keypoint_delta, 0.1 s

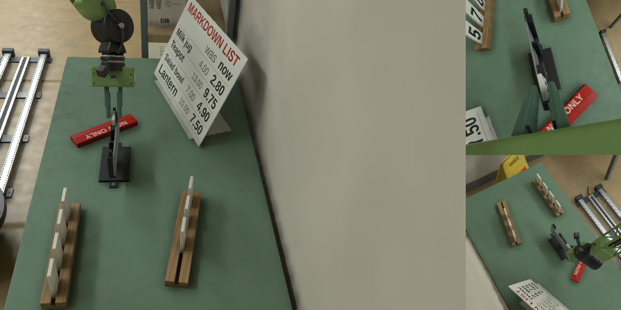R -246 824 1072, 6 85 -53, -99 -1 -12, 18. Base. Camera 937, 6 65 76, 100 -9 0

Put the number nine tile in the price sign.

R501494501512500501487500498 B500500500
